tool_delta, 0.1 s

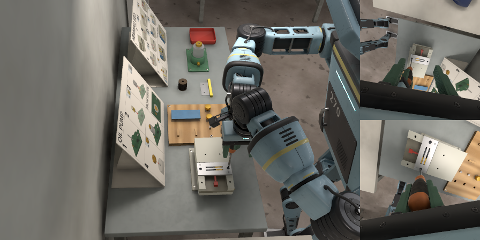R 199 968 769, 0 100 1, -58 -1 82, 29. L 184 848 637, 0 100 9, -100 0 -5, 60. Base. Camera 1193, 2 75 66, 100 -3 0

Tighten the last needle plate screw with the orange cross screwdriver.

R499499499500500478471 L500500499 B500500500
